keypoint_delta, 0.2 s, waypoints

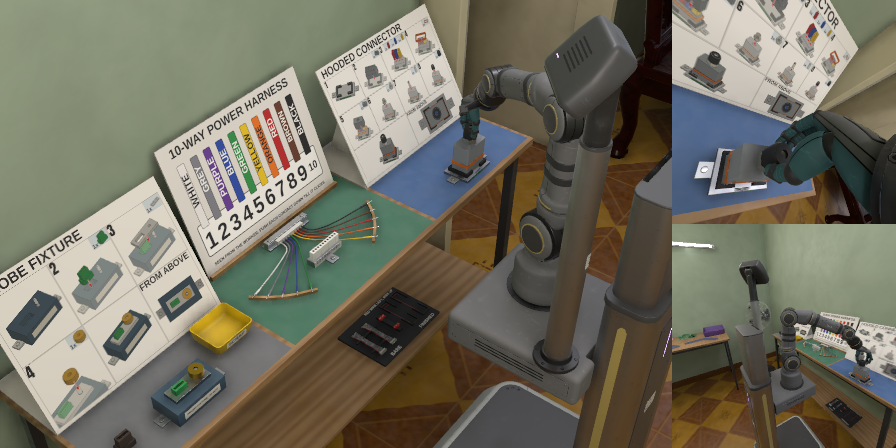R 286 1256 1845, -1 100 -1, -27 1 96, 27, tips 12 19 104, 18 58 105, 3 59 105. Base. Camera 1372, -1 64 77, 100 2 0

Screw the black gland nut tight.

R500499500472501520528501487t502515497i499490498m500496499 B500499500
